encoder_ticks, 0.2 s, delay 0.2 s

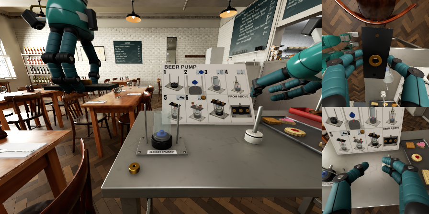R joints 60 81 -53 139 -148 75 -7, 488 -262 182, 82 -3 -57, -4 -100 0, 30, tips 0 -24 146, 12 23 146, -12 23 147. L joints 91 57 -60 98 -82 102 62, 461 164 208, -1 0 -100, 100 0 -1, 53, tips 0 35 145, 12 -34 146, -12 -34 146. Torso joints 482. Base. Head 0 17. Camera 201 0 233, 96 0 -29, 0 -100 0
2733,2975,1445,3632,369,2902,1973,30,0,-24,146,12,23,146,-12,23,147,3083,2695,1369,3167,1110,3203,2756,53,0,35,145,12,-34,146,-12,-34,146,482,0,0,2048,2046,2243

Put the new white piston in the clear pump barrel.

2677,3020,1435,3604,323,2866,2008,31,0,-24,146,12,23,146,-12,23,147,3084,2695,1370,3167,1110,3204,2756,38,0,18,141,12,-21,144,-12,-21,144,482,0,0,2048,2046,2243
